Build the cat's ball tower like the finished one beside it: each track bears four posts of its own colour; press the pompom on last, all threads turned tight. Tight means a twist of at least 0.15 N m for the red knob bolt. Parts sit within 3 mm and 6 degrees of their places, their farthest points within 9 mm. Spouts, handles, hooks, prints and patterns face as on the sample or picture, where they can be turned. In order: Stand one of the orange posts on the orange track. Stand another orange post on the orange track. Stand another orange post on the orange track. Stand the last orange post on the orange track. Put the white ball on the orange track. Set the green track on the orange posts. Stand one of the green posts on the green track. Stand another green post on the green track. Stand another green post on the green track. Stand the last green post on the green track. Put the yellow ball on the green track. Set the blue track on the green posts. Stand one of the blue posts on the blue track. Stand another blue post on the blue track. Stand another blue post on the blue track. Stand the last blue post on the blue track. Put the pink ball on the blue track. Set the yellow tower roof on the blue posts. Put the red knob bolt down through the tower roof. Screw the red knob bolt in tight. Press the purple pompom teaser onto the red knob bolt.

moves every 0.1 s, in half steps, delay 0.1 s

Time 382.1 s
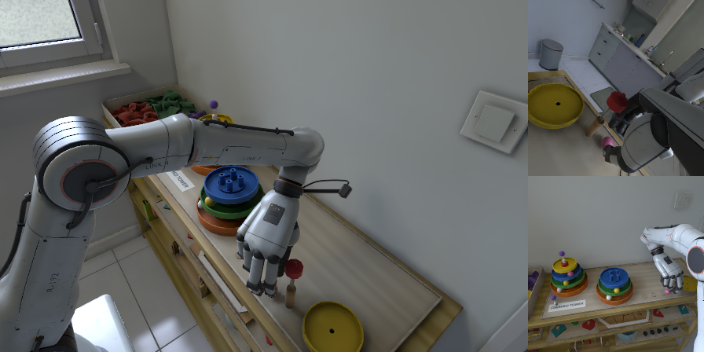C537 R508646353497599489449489415035t521538676i534595678m508595678r486557594l470556584e441556334

R498506499
R497514501
R497522501
R498524499
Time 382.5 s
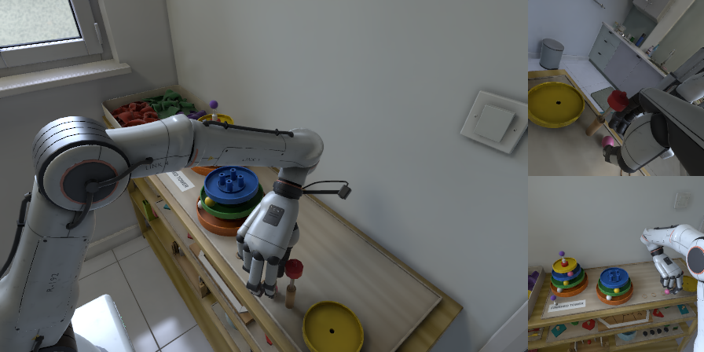C537 R508648353497599489449489415035t521538676i534595678m508595678r486557594l470556584e441556334

R498522499
R498516499
hold
R499500497
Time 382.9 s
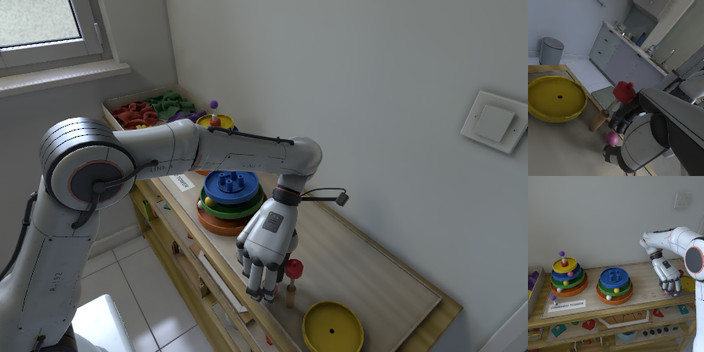C537 R508653353497599489449489415035t521538676i534595678m508595678r486557594l470556584e442557335

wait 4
R498500499
hold
hold
hold
R498498499t500505500i500494500m500495500
hold
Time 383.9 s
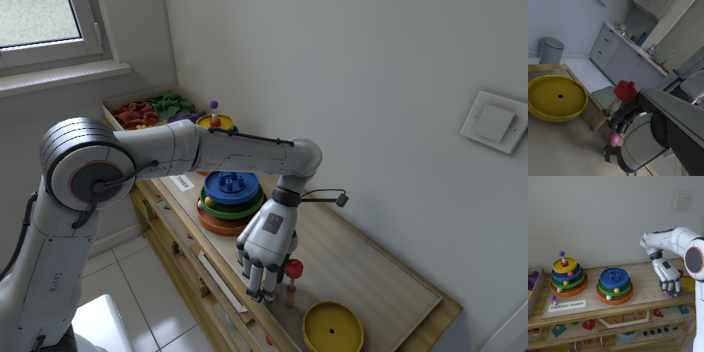C537 R508653353497599489449489415035t521538676i534595678m508595678r486557594l470556584e442557335

Rt500504500i500493500m501495500
Rt500504500i500494500m501495500
Ri500494500m500495500
Rt499500500m500494500
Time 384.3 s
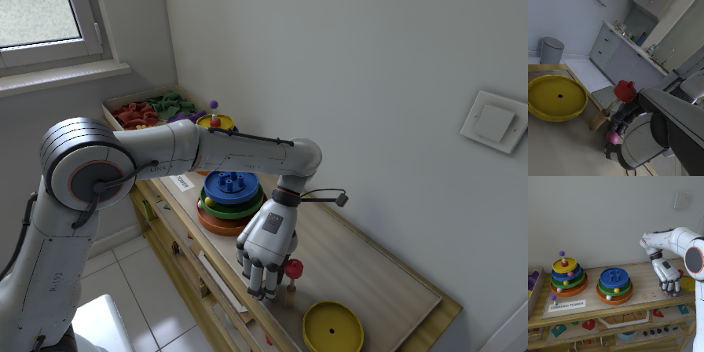C537 R507653353497599489449489415022t522544677i534586679m509588678r486557594l470556584e442557335

Rt500502499i499497499m500499499r500500499
Rt501507498i499497498m500498498r500501497l500500498
Rt501512497i499496498m499497498r500500496l501500496
Rt501510498r500500496l501501496
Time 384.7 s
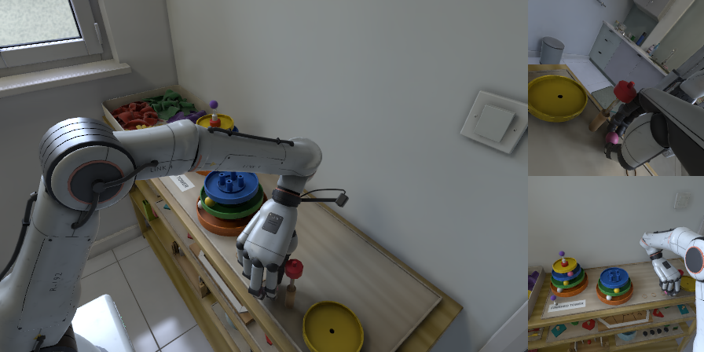C537 R507653353497599489449489415020t522544676i534584678m509586678r486557592l470556583e442557335

Ri499495499r500500496l501501496
Rm500496499r500500496l501501497
Rt500507498m500495498r500501496l500501497
Rr500501496l500501497
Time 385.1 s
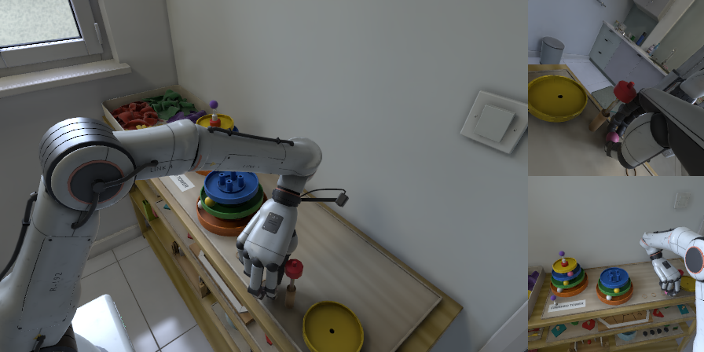C537 R508653353497599489449489415017t522546676i533583678m508587678r486557587l470557578e442557335

hold
R498488499r499501496l500501497
R496464500
R492446502500494500500
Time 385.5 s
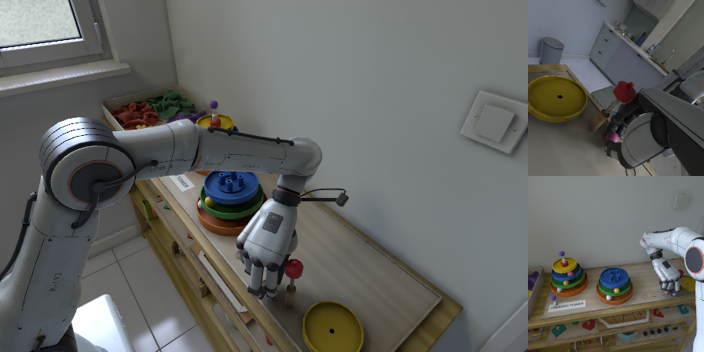C537 R507651353497599489449489415014t522548675i533581678m508585677r486558582l469559574e441556335

R487436507498482504500t500504499i500497499r500502498l500501498
R482442517496472507500m500499500
R477456531495468509500t499494502i501501501m501502502r500498513l501496512
R472468544495464509500t499497503i501500502m501499502
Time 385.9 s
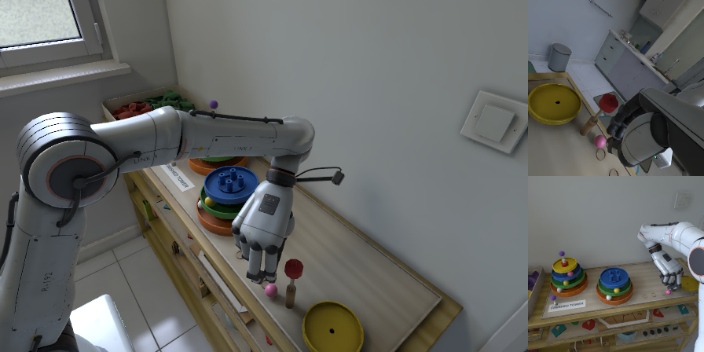C537 R504639356496599488463487408004t522554674i533578677m508582676r486560580l469559573e435554334

R470474547495462509500i501498501m500498501l501498509
R469478549495462509500t500504501i500495500m500495500
R473482547495466509500t500506500i500495500m500495500r500500501
R483490527497480505500t500506500m500495500
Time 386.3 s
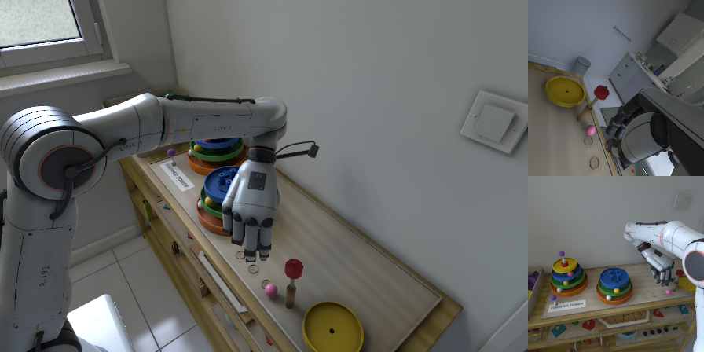C537 R498634366493598483491482402003t521552677i534575678m509579678r486557593l470555585e431553337

Rt500506500m500495500
Rt500503499i499498499m500499500
Rt500505498i499497499m500498499r500500498l500500499
R508506486501510498500t500500499i500502500m500503500r500500499
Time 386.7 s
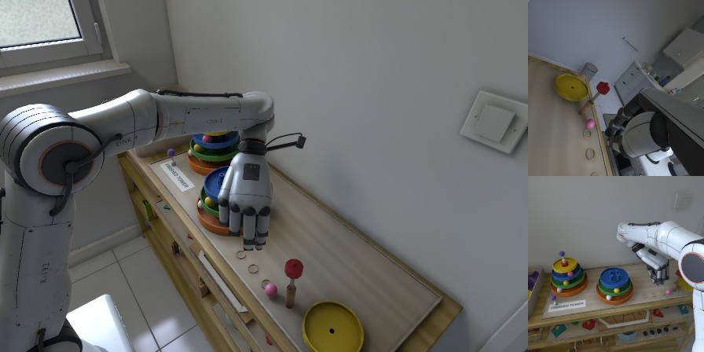C537 R497633368493598481497481402000t521558677i534573678m509574678r486557594l470555585e430553338

R516514470503522495500t500490500i501512500m500512500
R524524459504530493500t500482500i501518501m500519500r500500501l500500501
R527528453505536491500t500483500i500518500m500516500
R528530452505538491500
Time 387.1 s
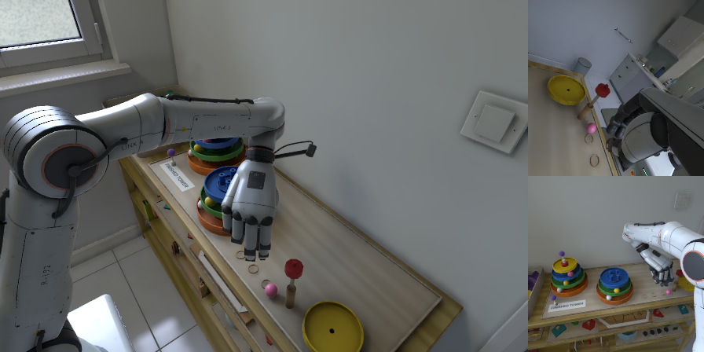C537 R500636364494598484483483403015t521549676i534584678m509586677r486557593l469555584e433554337

R526530455505536491500
R523532460505532491500l501500500
R518532467504526493500
R509520480503516495500
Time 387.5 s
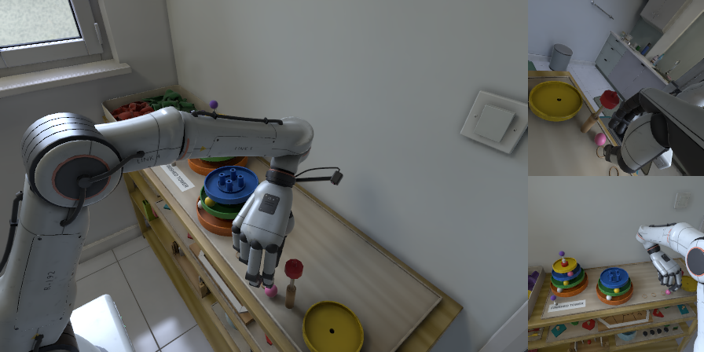C537 R507645354497599489454489412034t521539676i534594678m509595678r486557594l470555585e440555334

R502506492
hold
R498498499500500500500
hold
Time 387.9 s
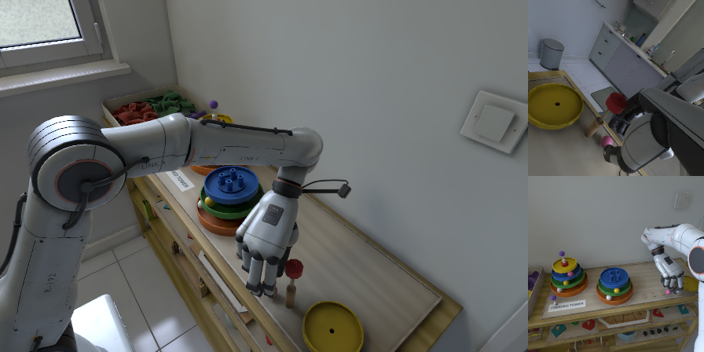C537 R507646352498599490449490414035t521539676i534594678m509595678r486557594l470555585e440555334

R498508499
R498520499
R499526497
R499526497
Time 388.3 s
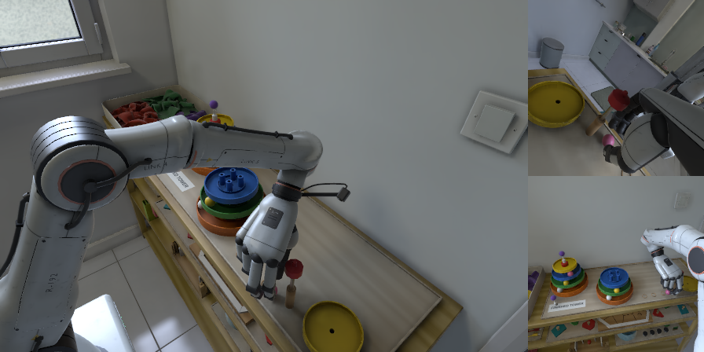C537 R507650352497599490449490414035t521539676i534594678m509595678r486557594l470555585e441556334

R498524499
R498520499
R498514499
R501508498
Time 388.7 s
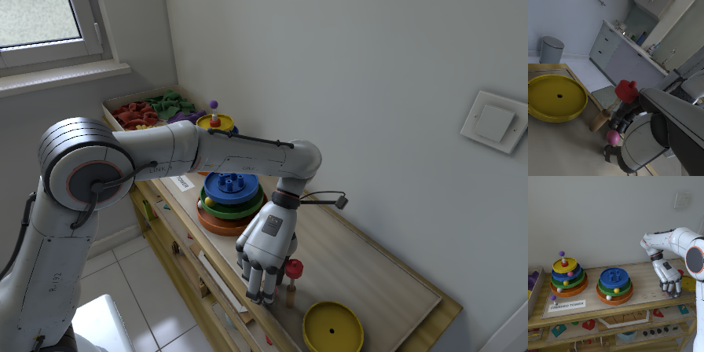C537 R507655352497599490449490415034t521539676i534594678m509595678r486557594l470555585e442557335

R499506497t500499501
hold
Rt501498501
Rt501497501
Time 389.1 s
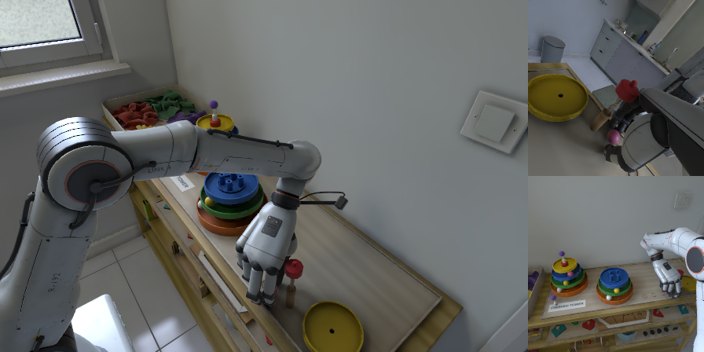C537 R507655352498600490449491414033t521540676i534594678m509595678r486557594l470555585e442556335

hold
R499500497
R499494497
R499492497t501497501
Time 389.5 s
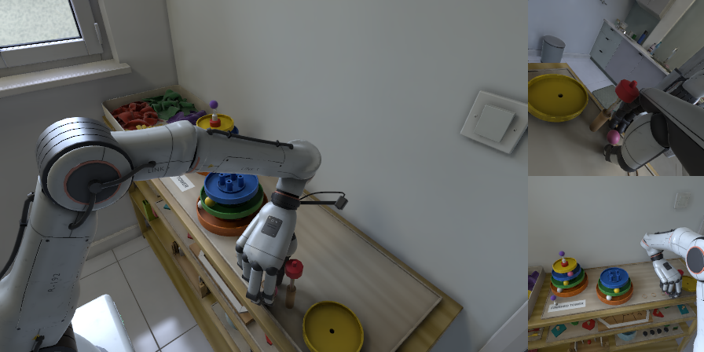C537 R507655352498600490449491414034t521539677i534594678m509595678r486557594l470555585e442556335

R498494499t500499500
Rt500501499
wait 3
Rt500504500i500495500m500496500
hold
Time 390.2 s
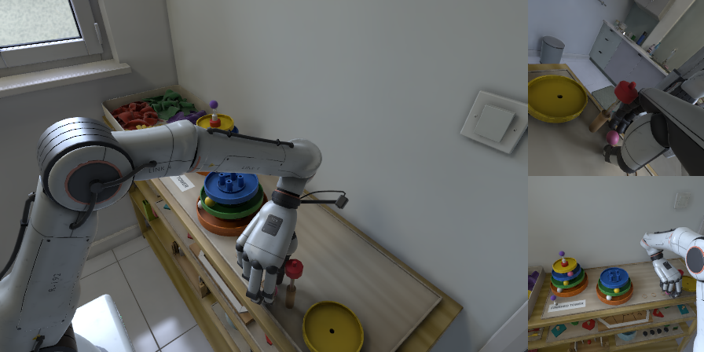C537 R507654352497599490449490414035t522538676i534594678m509595678r486557594l470555585e442556335

Ri500495500m500496500
Rt499503500i500495500m500496500
Rt499503500i500495500m500496500
Rt500503500i500494500m500496500
